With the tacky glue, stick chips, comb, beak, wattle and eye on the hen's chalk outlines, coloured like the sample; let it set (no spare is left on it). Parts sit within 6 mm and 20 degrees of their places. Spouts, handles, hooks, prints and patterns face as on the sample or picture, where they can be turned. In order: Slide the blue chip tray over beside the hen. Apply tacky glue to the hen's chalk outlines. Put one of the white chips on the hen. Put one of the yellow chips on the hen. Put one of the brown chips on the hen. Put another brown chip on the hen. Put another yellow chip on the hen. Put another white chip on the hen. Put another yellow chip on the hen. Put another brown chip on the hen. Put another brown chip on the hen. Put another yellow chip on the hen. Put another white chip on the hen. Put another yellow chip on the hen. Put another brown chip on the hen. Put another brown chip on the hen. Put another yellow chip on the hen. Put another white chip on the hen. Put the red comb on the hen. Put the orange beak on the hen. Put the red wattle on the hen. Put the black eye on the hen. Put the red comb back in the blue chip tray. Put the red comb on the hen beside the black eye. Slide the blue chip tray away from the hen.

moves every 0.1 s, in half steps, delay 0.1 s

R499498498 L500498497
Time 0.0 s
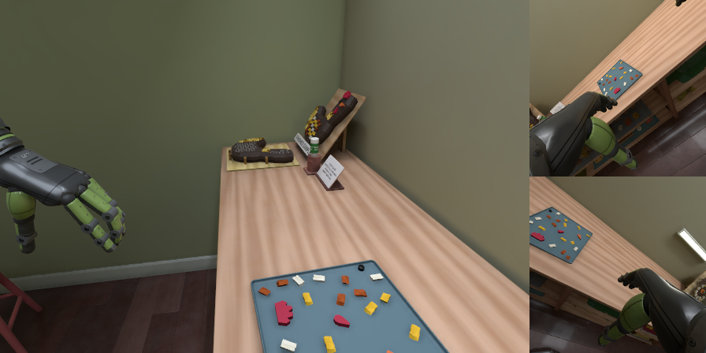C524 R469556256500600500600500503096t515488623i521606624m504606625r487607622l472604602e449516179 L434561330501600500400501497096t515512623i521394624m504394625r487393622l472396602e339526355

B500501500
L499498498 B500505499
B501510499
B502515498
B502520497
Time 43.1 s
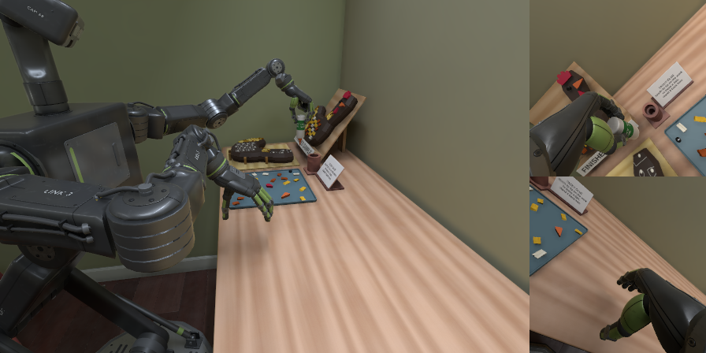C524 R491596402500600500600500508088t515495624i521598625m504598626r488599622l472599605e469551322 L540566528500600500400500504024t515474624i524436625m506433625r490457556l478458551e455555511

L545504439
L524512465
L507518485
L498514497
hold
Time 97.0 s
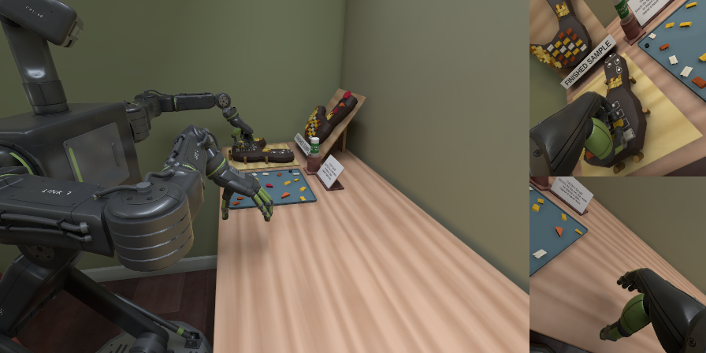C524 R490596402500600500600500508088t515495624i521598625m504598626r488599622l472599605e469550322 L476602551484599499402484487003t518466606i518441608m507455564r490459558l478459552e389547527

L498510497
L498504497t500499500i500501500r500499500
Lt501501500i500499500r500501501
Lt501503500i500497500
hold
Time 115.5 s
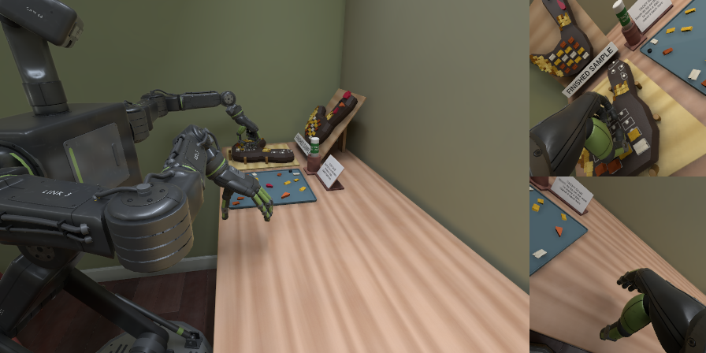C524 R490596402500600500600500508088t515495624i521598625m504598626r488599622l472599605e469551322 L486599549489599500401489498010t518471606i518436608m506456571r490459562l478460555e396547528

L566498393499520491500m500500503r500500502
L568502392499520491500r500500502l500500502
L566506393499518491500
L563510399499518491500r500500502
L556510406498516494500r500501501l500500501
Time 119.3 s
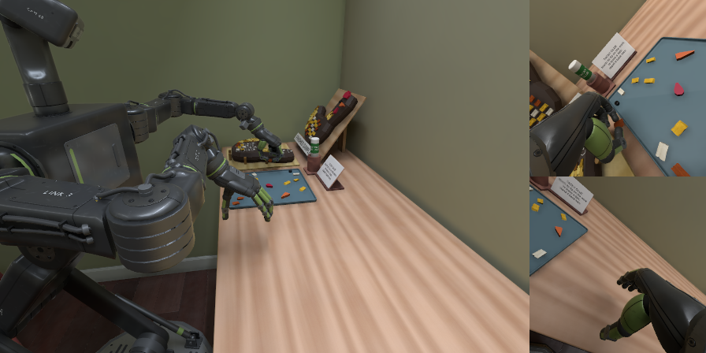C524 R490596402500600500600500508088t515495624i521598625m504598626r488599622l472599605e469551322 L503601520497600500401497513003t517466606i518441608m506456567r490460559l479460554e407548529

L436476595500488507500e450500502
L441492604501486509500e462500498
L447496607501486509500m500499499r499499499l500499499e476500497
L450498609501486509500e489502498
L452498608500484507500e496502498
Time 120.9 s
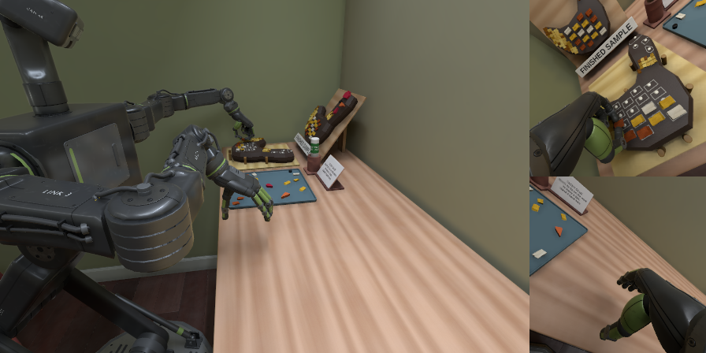C524 R490596402500600500600500508088t515495624i521598625m504598626r488599622l472599605e469551322 L475599575485599498402484488004t517467606i518441608m506455564r490459557l478459552e401548529

L499510496500498500500
L499520496
L498518497
L499512498t500498499i500503498r500499500
Lt500499500i500501500
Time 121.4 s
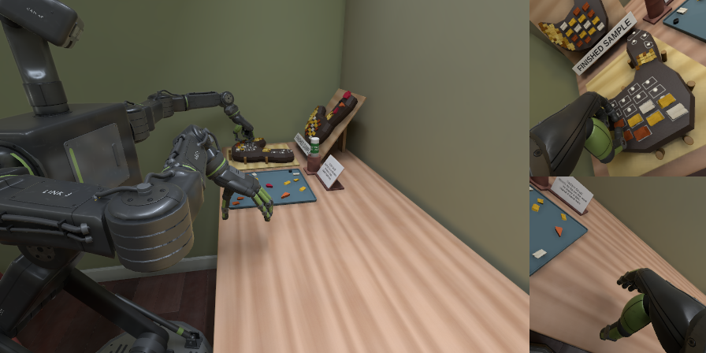C524 R490596402500600500600500508088t515495624i521598625m504598626r488599622l472599605e469551322 L475603575485599498402484487004t518467606i518442608m506455564r490458557l478459552e401548529

Lt500501500i500499500r500501500
Lt500503500i500497500r500501500
hold
L498500497501500502500
L498498497
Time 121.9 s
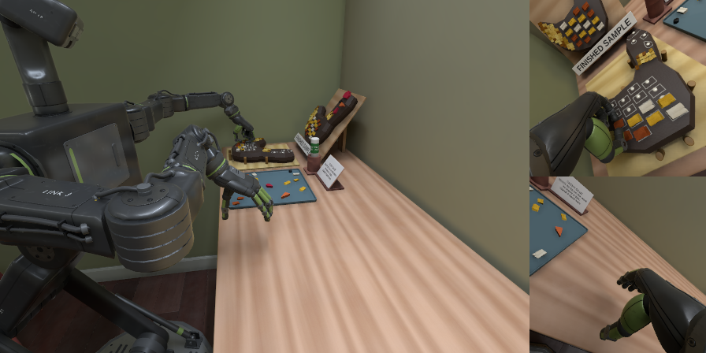C524 R490596402500600500600500508088t515495624i521598625m504598626r488599622l472599605e469551322 L475603575485599498402484487006t518469606i518440607m506455564r490459558l478459552e401548529

L498484494
L498472484500496500500t500503501i499496502
L497474455500488500500t500501500i499496500m500501504r500500502l500501502
L495484425500480497500i500498500m500501507l500500503
L493490397500472497500m500501507r500501506l500501504e434496491
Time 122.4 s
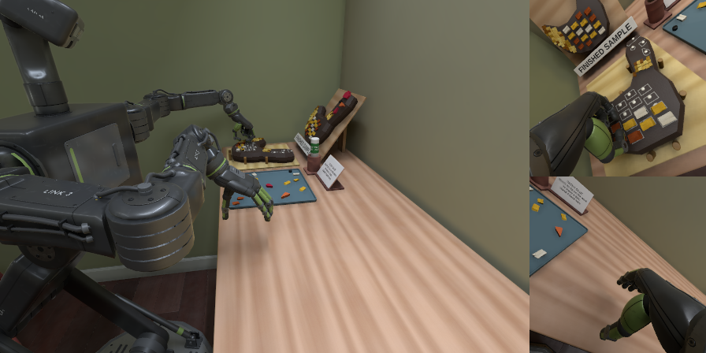C524 R490596402500600500600500508088t515495624i521598625m504598626r488599622l472599605e469551322 L475599568484599497403484481010t517471606i518436608m506456566r490459558l478459553e397547528

L491494378500466497500m500500505l500501502e440496489
L491498371500464497500m500500503r500500504l500500502
L493498370500464497500m500500502r500500502l501500502
L493498370499464498500r500500502
L493500370499464498500m500500501r500500502e504496502
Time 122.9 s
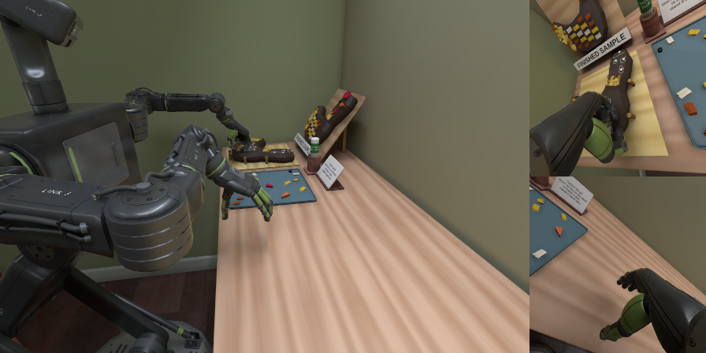C524 R490596402500600500600500508088t515495624i521598625m504598626r488599622l472599605e469550322 L473599536487599494414486451009t518470606i518436608m506456573r490460564l478460557e382544526

L493504377500466497500l500500501e522502506
L493508387500470497500e537508510
L494510406499474498500l500501501
L496510426499478498500
L495508449498486501500
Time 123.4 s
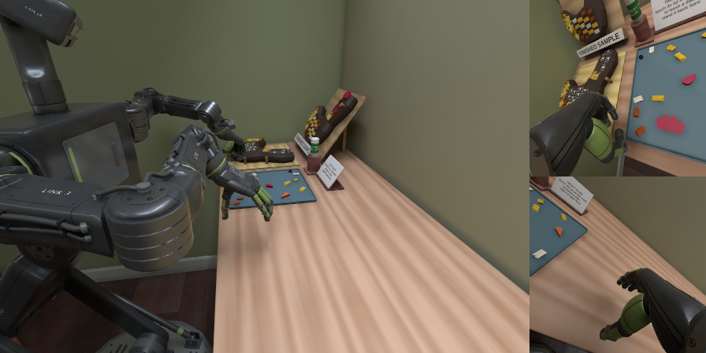C524 R490596402500600500600500508088t515495624i521598625m504598626r488599622l472599605e469550322 L471602505492599492432488427009t518470606i518436608m506456574r490460566l478461559e392545528

L498502470498492501500l501500501
L500500486
hold
hold
hold
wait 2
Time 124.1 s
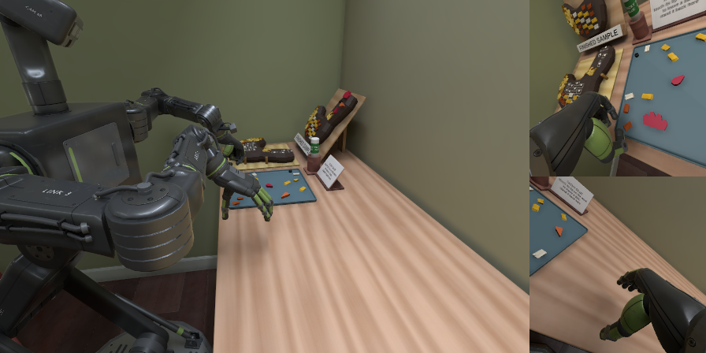C524 R490596402500600500600500508088t515495624i521598625m504598626r488599622l472599605e469550322 L471603501491599491435487425009t518470606i518436608m506456574r490460566l479461560e395545528

L500498497
hold
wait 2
L497514500500496500500
L497534502500492497500
L498546504500492497500
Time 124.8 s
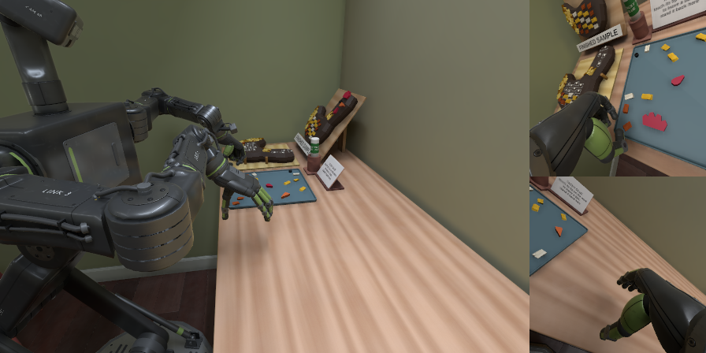C524 R490596402500600500600500508088t515495624i521598625m504598626r488599622l472599605e469550322 L471605501492599490436487424009t518470606i518436608m506456574r490460566l479461560e396545528

L497548502500492500500
L498538501500494500500
L497526500
L499514498
L499506498t500495500i500505500
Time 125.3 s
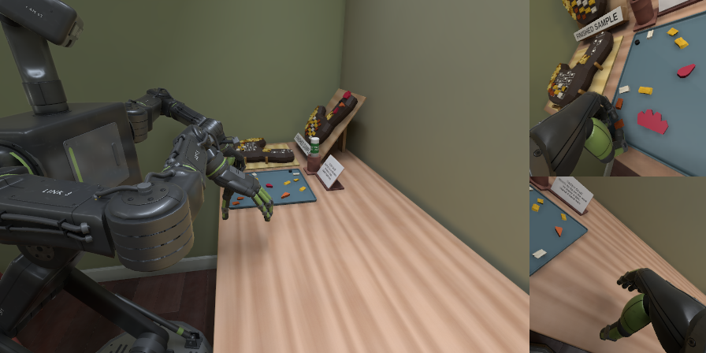C524 R490596402500600500600500508088t515495624i521598625m504598626r488599622l472599605e469550322 L471616502493599490440488421009t518470606i518436608m506456574r490460566l479461560e399544529

hold
Li500505500
Li501505500
Lt500502499i500501499
Lt500499498i500503498m500500498r500500498l500500498
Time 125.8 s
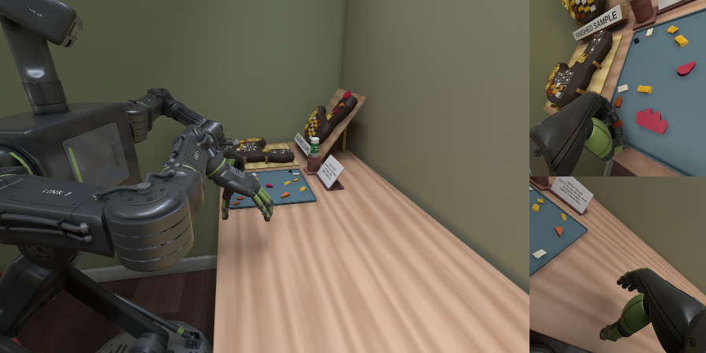C524 R490596402500600500600500508088t515495624i521598625m504598626r488599622l472599605e469550322 L471616502493599490440488421003t518467607i518441608m507456574r490460566l479461560e399544529

L499498498m500500497r500500497
L500484500t501497499i501503499m500500497l500500497
L502464506500504500500t500497499m500500497r500500497
L504442526500512500500i501504499m500500497r500500497l501500498
L509428550500522500500t500497499m500500497l501499498e443500492
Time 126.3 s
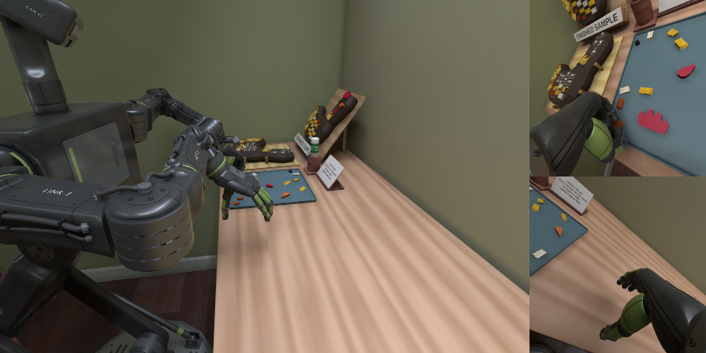C524 R490596402500600500600500508088t515495624i521598625m504598626r488599622l472599605e469550322 L471612503492599490438487422003t518467606i519441608m507456570r490460563l479461556e395544528

L515432576498534501500i500505498m500500497r500500497l500499498e439502490
L522446595500544503500e454502491
L524470609500550503500m500500497r500499497l500500498
L524488613500554503500
L521498608500552503500
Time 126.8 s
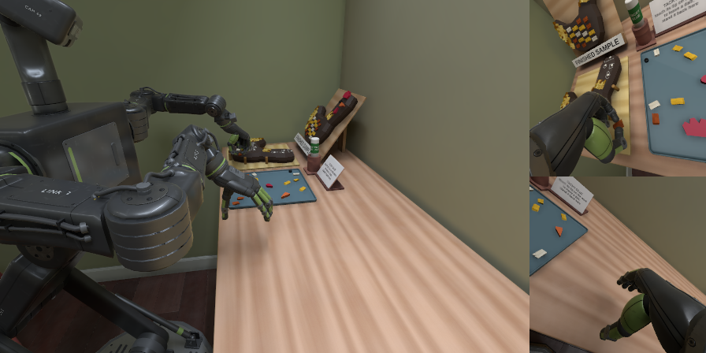C524 R490596402500600500600500508088t515495624i521598625m504598626r488599622l472599605e469550322 L476598528488599492414486450003t518467607i518442608m507456566r490459559l479460553e386544526

L519500595501546502500m500499499r500499499l500499499e526510506
L515500576501536502500e532512507
L512498558501530502500e532512507
L508500539503520500500
L504506522502512499500
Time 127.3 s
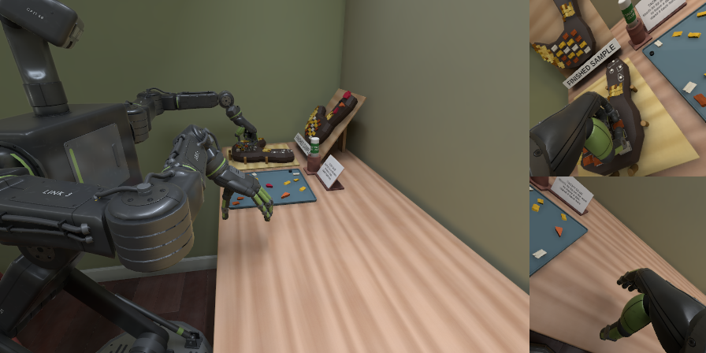C524 R490596402500600500600500508088t515495624i521598625m504598626r488599622l472599605e469550322 L481598550485599497403484484004t518467607i518442608m507455564r490458557l478459552e393546528

L499504508
hold
hold
hold
L501508494501500502500
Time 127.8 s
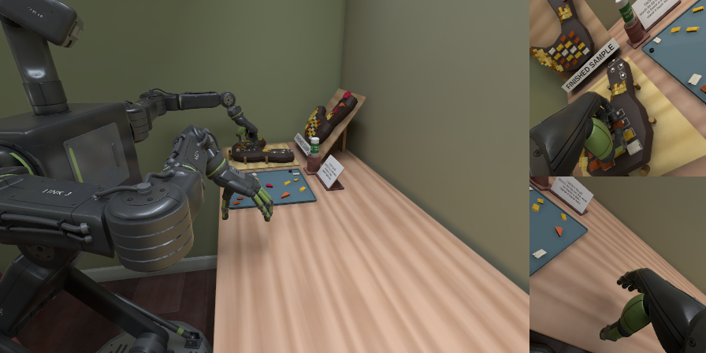C524 R490596402500600500600500508088t515495624i521598625m504598626r488599622l472599605e469550322 L481599552485599498402485487004t518467607i518442608m507455564r490458557l478459552e394546528

L501520492
L500518493501500502500
L499510496i501503498
Lt500499500i500501500
Lt500501500i500499500
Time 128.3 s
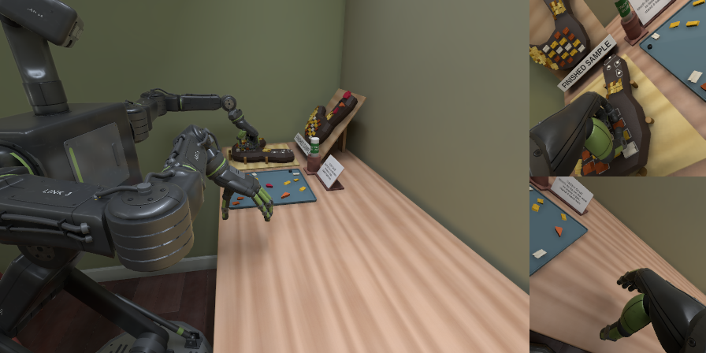C524 R490596402500600500600500508088t515495624i521598625m504598626r488599622l472599605e469550322 L482603551484599498402484487004t518467606i518442608m507455564r490458557l478459552e394546528

Lt500503501i499497500
hold
Lt500503500i500498500
L499496498
L501486494500502500500i500499501
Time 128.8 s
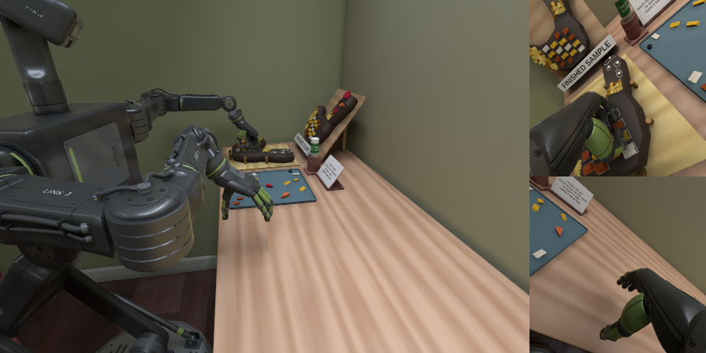C524 R490596402500600500600500508088t515495624i521598625m504598626r488599622l472599605e469550322 L482603551484599498402484487006t518468606i518440608m507455564r490458557l478459552e395546528

L505472487500506500500t500503501i499497501
L521474460500518497500t500501500i499496500m500501504r500500503l501502502
L540484432499530496500i500497499m500500506r500501504l500502503
L555494409498542494500t500499500m500500506l500501502
L563500396497548492500m500500506l500500502
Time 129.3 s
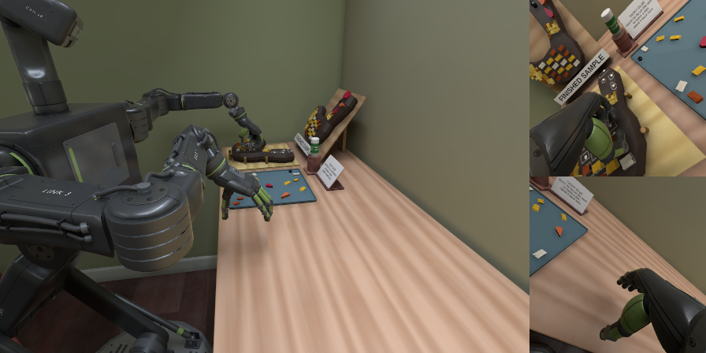C524 R490596402500600500600500508088t515495624i521598625m504598626r488599622l472599605e469550322 L488599541486599501401486504010t518471606i518436608m507456569r490459561l478461555e400546529

L565506392497550492500r500500502
L564508390497552492500l500500502
L564508390497552492500r500500502
L564508390495552493500r500500502l500500502
L561506397494548495500r500500502
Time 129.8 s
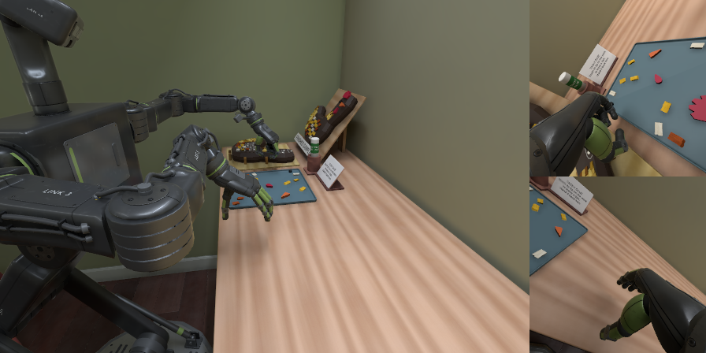C524 R490596402500600500600500508088t515495624i521598625m504598626r488599622l472599605e469550322 L507601511494600504414493551010t518470607i518435607m507456574r490459563l478460557e419548528

L554506407494544495500m500500501r500500502l501500502
L543504422497536495500
L533502439498528497500
L522500459498518497500e539500486
L513500476498510497500e523498491
